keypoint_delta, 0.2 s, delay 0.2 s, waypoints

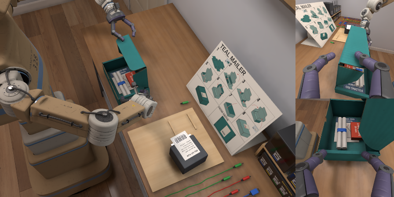R -81 1081 729, -29 66 69, 92 0 39, 79, tips 0 -49 146, 0 46 146. L -104 935 964, 51 34 -79, -81 -12 -58, 44, tips 0 31 146, 0 -30 147. Base. Camera 1910, -1 84 55, 100 1 0

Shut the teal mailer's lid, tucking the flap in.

R497507500506503501498503497t500503500i500502502 L449541480500515507498485493t500499500i500500500 B500500500
